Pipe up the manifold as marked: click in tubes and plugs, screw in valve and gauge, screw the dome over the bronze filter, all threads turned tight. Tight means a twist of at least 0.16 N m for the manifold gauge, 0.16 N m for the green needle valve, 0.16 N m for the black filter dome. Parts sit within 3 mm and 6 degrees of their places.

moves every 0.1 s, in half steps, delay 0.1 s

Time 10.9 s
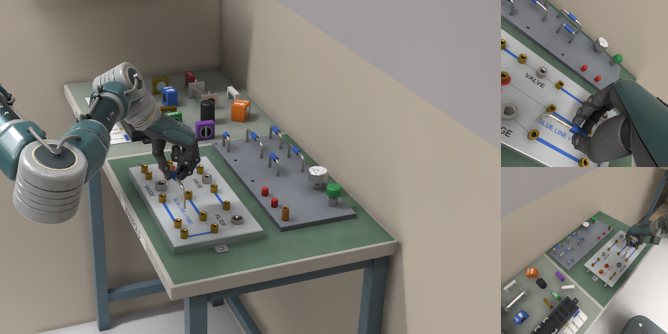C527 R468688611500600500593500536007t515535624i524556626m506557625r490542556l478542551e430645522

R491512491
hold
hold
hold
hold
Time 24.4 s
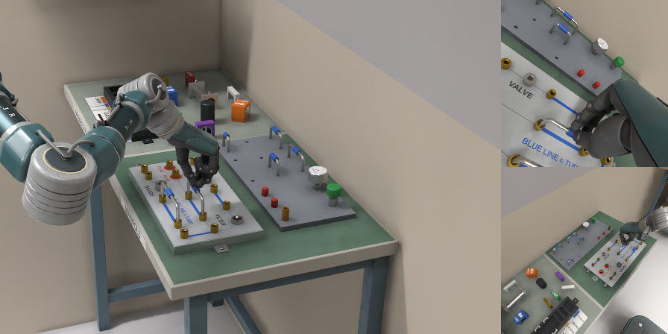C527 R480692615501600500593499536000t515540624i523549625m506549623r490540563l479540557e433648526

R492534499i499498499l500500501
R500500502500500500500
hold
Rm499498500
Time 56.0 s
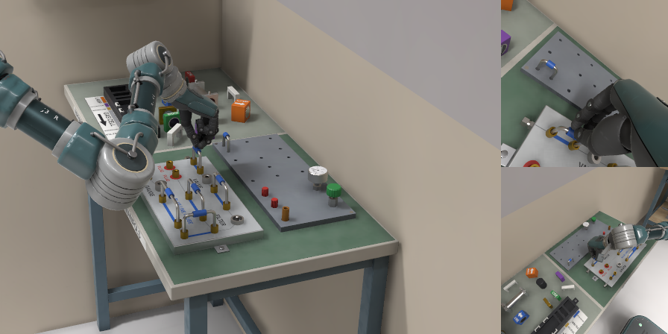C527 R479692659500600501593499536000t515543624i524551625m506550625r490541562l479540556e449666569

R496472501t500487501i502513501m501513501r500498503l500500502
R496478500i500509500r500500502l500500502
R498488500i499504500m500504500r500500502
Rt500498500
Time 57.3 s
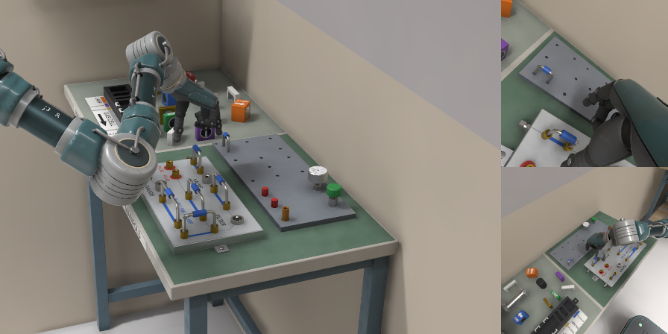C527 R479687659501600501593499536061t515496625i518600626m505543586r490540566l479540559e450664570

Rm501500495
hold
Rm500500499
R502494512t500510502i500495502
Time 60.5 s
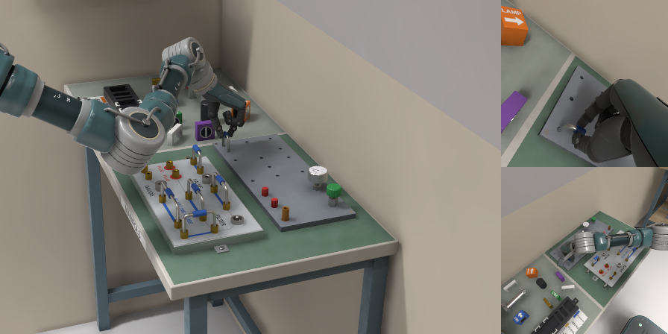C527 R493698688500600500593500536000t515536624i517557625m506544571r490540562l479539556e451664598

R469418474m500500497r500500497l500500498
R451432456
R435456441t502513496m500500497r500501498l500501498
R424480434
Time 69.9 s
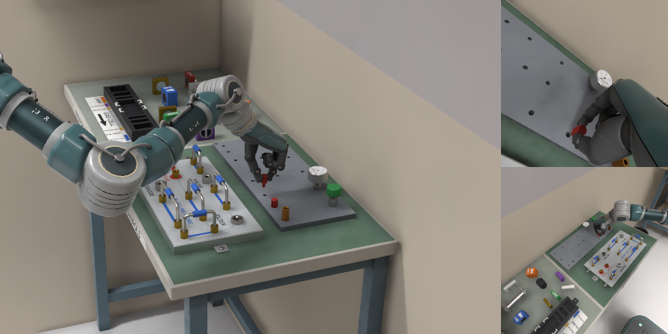C527 R513697634500600499593500536000t515535623i516557625m507544568r490540561l479540555e447660554

R418460540500500500500i507466480m500500497r500501497l500501498
R407482547
R405492547m500500497l500501498e502510518
R405498549
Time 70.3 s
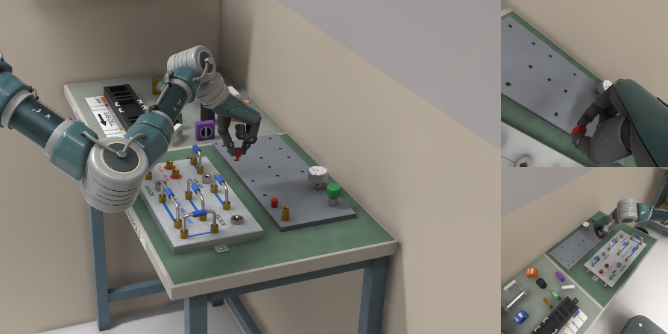C527 R498687642500600500593500536000t515535623i516557625m507544565r490541557l478541553e448660556

R405500547m500501498r500502499l500501499
R403504548
R405506547
R414518544
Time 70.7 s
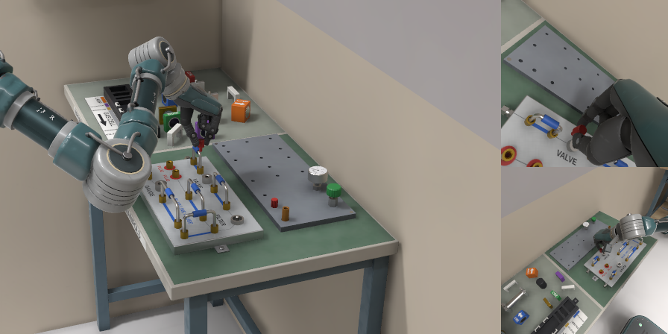C527 R478687651500600500593500536001t515535623i516557625m507545563r490542556l478542551e448664563

R427532537
R453540522
R479538509
R492524503
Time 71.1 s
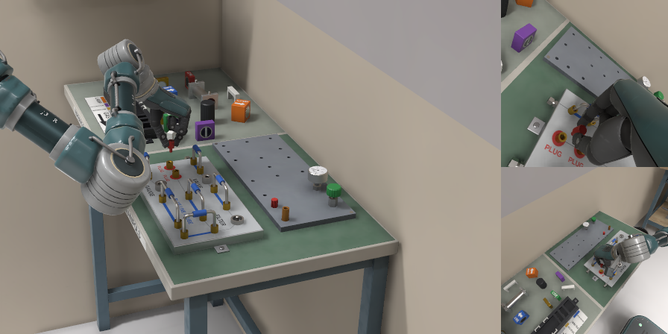C527 R463693659500600499593500536001t515535623i516557625m507545562r490543556l478542551e446670571

R496508501
R498500502
hold
hold
R498502500e503494494
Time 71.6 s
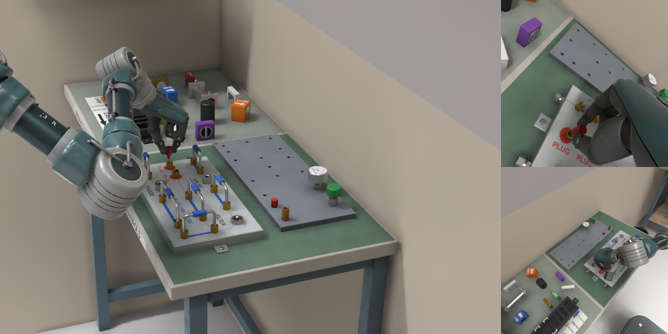C527 R463696659500600499593501536001t515535623i516557625m507545562r490543556l478542551e445671570

R500504500
R500506502
R498508502
R496510501t505533484
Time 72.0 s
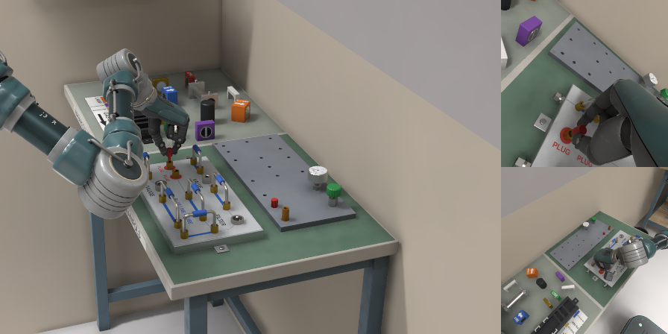C527 R463698659500600499593501536001t515535623i516557625m507545562r490543556l478542551e445671570

R498510500
R498510500
R498512502
R496512501
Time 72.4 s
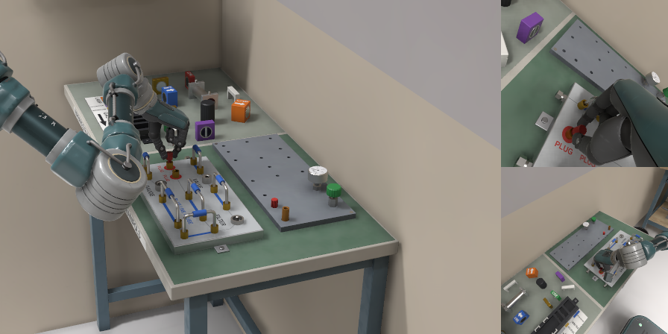C527 R463700659500600499593500536001t515535623i516557625m507545562r490543556l478542551e445671569

R496510501
R496510501
R496514501
R496518500
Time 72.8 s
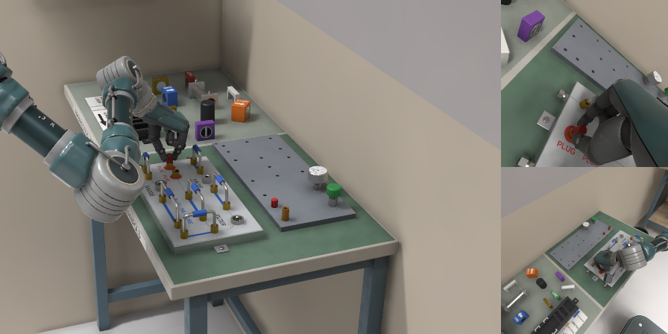C527 R463701659500600500593500536001t515535623i516557625m507545562r490543556l478542551e444672569

R496522500500500502500
R496524500
R496526500
hold
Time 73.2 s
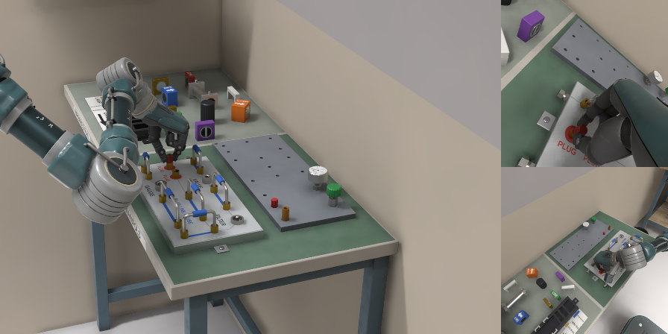C527 R463701659500600501593499536001t515535623i516557625m507545562r490543556l478542551e444672569

R496526500
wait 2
Rt502518494i503482493
R496524501t500501500i500499500
R496522501t500499500i500501500
R496508500t501499500i500501500
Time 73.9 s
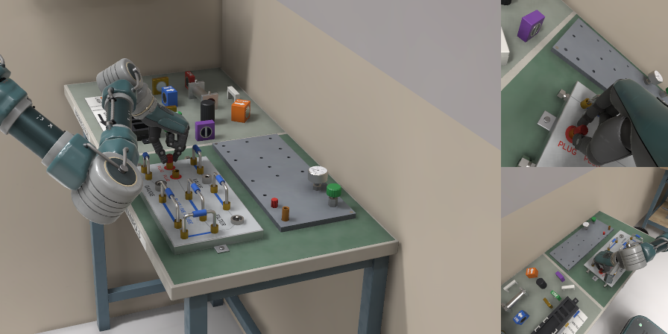C527 R463702659500600501593500536002t514534624i516558625m507545562r490543556l478542551e443673569

R498472498t501499499i500501499
R503440494t500501499i500500499
R524424483t500496500i499504500m500500502r500499502l500499501
R549428466m500500504r500499504l501498503e526454473
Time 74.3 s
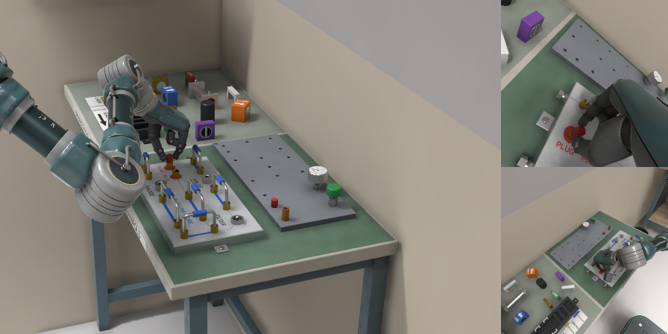C527 R463698659499600500593501536005t514532623i516560625m507545562r490543556l478542551e445672569

R573450451m500497505l501498506e516454452
R584474444t501499501i500502500m500499504r500499506l500500504e505464442
R590490441m499499506l500500503e497470441
R590496441m499500505r500499505l500500502
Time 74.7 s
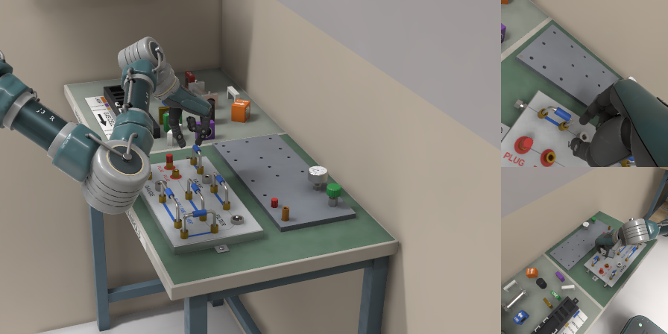C527 R477688649499600500593501536010t514529624i515564625m507543567r490541561l478540556e448663561

R590498441m500500505r500500502
R588500439m500500502r500500502l500500501
R590500439m500500502
R590504441
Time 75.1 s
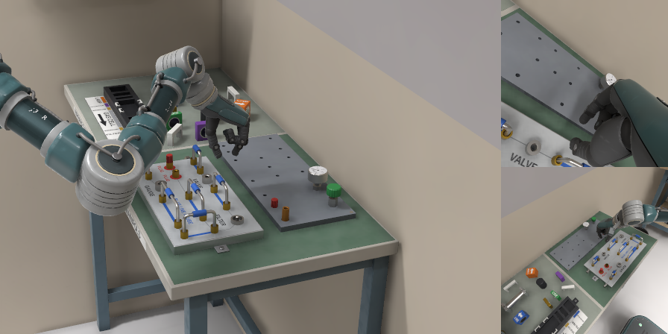C527 R497687637499600500593501536011t515529624i515565625m506543573r490540566l478540558e447658551

R586518442l501499501
R577534447
R551550462
R527554481
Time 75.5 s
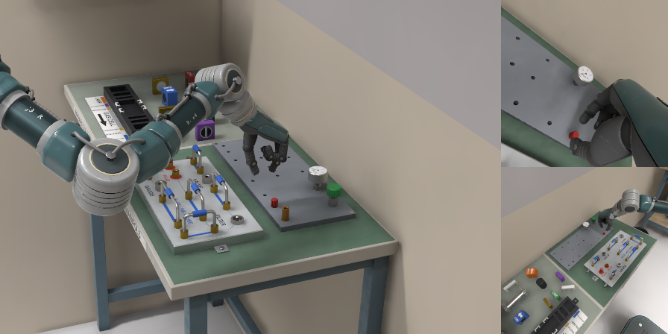C527 R515691624499600500593501536011t515529624i515565625m506543574r490540566l479539559e446656548

R507536495
R500512500
hold
hold
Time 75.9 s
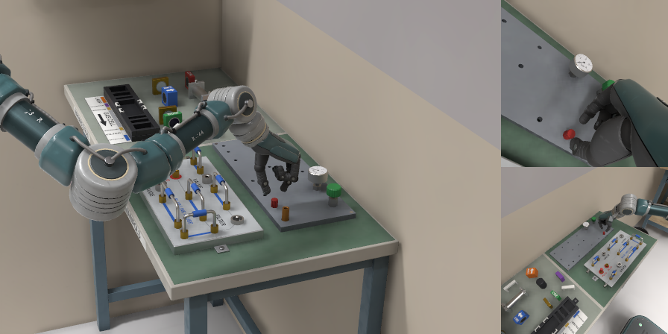C527 R519699622499600500593501536011t515529624i515565625m506543574r490540566l479539559e445658548

R496518501
R496536501t500503500i500498500e496508501
R496538501498500500500t500505500i500496500e496508501
R498526502t500505500
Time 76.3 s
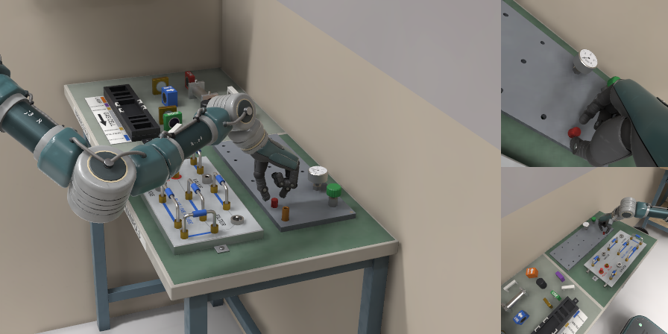C527 R519703622499600500593501536008t515530624i515564625m506543574r490540566l479539559e444659548

R498514502t500505500i500496500
Rt500505500i500496500
Rt500501500i500499500
Rt501513495i502487495m500501499r500500498l500500499
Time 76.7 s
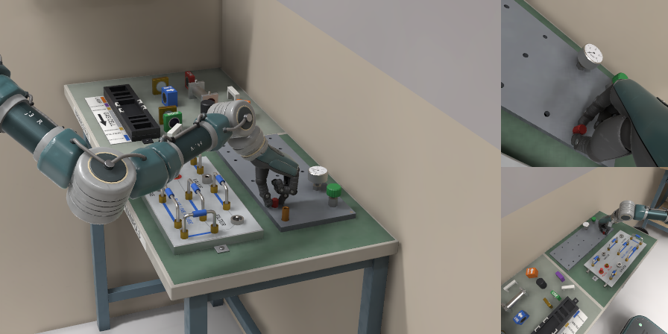C527 R519706622499600499593501536002t515535625i515561626m506543574r490540566l479539559e444660548

Rt503526488i505474488m500500497r500500497l500500497
Rt505536481i507466481m500500497
R496494501t504534482i507467482m500500497r500500497l501501497
R496474501m500500497r500500497
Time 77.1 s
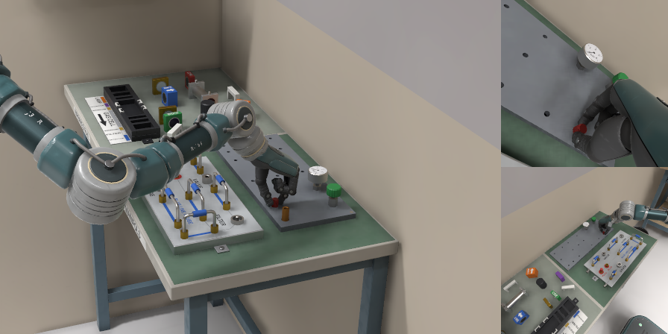C527 R519706622499600499593501536000t515537624i516559625m506543572r490540563l479539557e444660548

R494448503m500500497l501501498
R476430513m500500497r500500497l500500498
R453428524
R431446536m500500497r499500497l500500498
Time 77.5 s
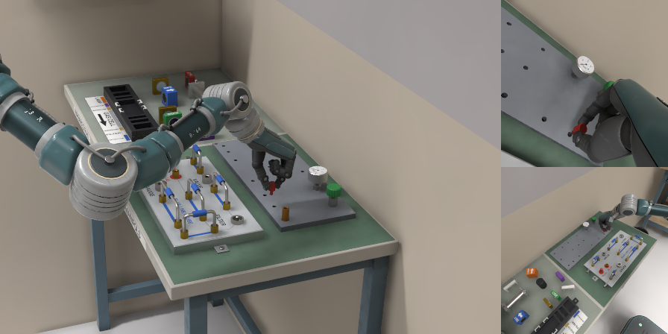C527 R516696623500600499593501536000t515537623i516559625m506544568r491540560l479540554e445658547

R416468542500500500500
R409488547m500500497r500501498l500501498
R407496547e499510510
R407500549
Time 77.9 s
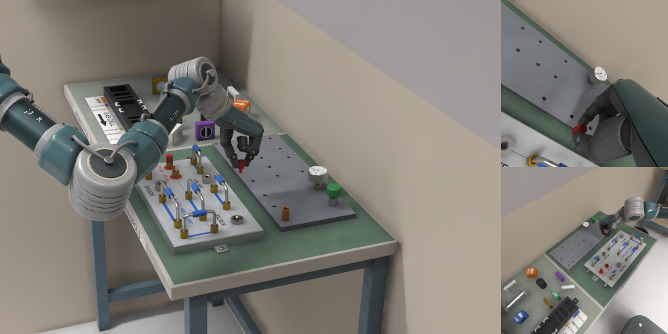C527 R499690632500600499593500536000t515538623i516559625m507544565r490541557l479541552e445658547

R407498549m500501498r499501499l500501499
R407502549
R409504547
R414512542t505533483r500502499
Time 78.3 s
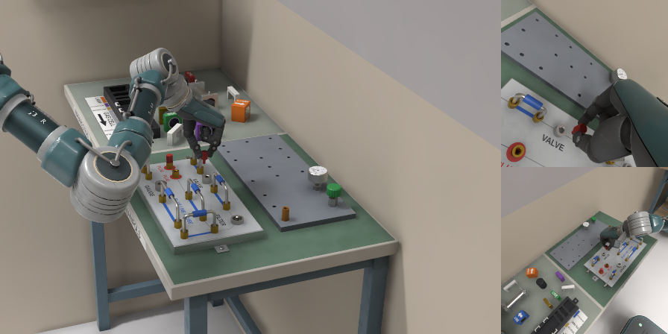C527 R480690642500600499593500536000t515538623i516559625m507545563r490542556l478542551e445662552

R427520537
R451528524
R474530513
R492520503
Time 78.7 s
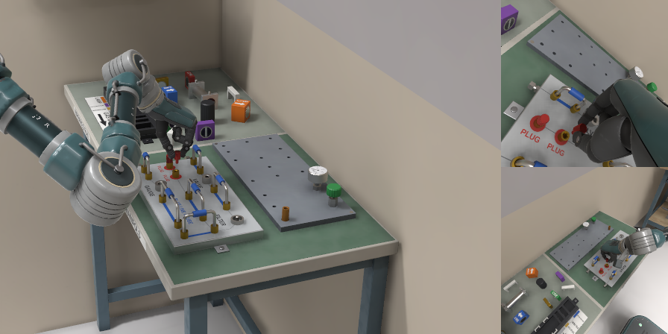C527 R467695648500600499593500536000t515537623i516559625m507545562r490543556l478542550e444668559

R498508502
hold
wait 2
R496500501
R496504500
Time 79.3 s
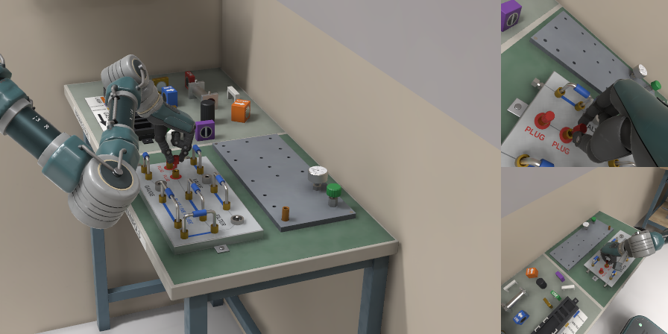C527 R467697648499600499593501536000t515537623i516559625m507545562r490543556l478542550e443669559

R496508500
R498508500e501496494
R498510502
R498510502
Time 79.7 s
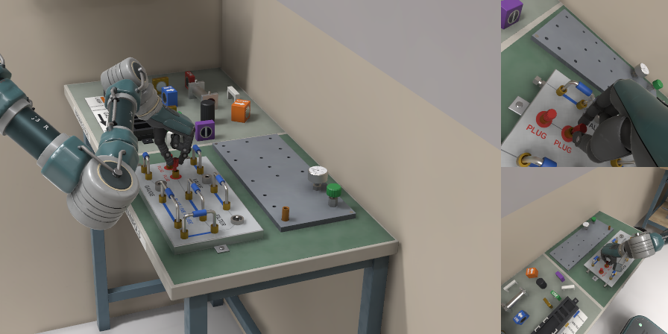C527 R467698648500600499593501536000t515537623i516559625m507545562r490543556l478542550e443669558

R496510501
R496510500
R496510500
R498510500
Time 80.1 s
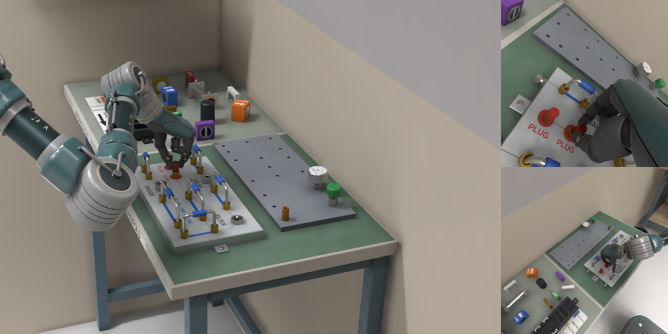C527 R467700648500600499593501536000t515538623i516560625m507545562r490543556l478542550e442670558

R498510502
R496514501
R496518500
R496522500
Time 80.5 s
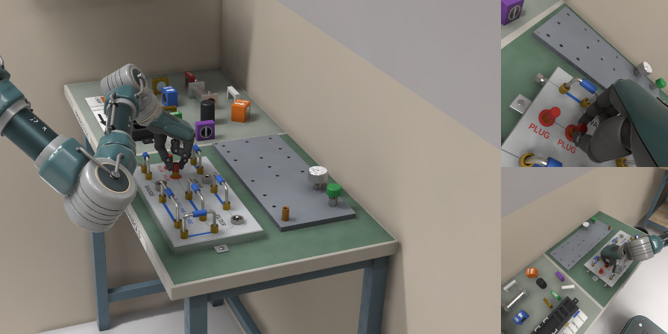C527 R467701648500600500593500536000t515538623i516559625m507545562r490543556l478542550e442670558

R498526500
R496528500
R496528500
hold
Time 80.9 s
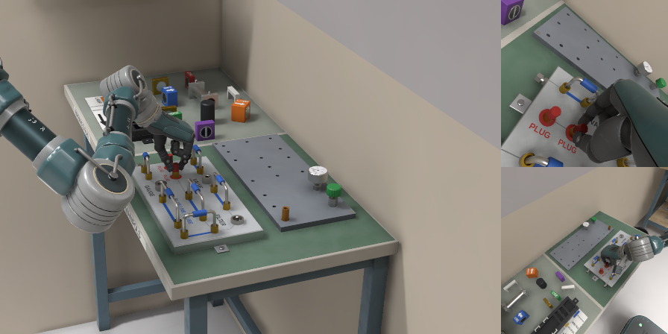C527 R467702648501600500593499536000t515537623i516559625m507545562r490543556l478542550e442670558

R500502502500500500500
R500502502500500502500
R500504502
hold
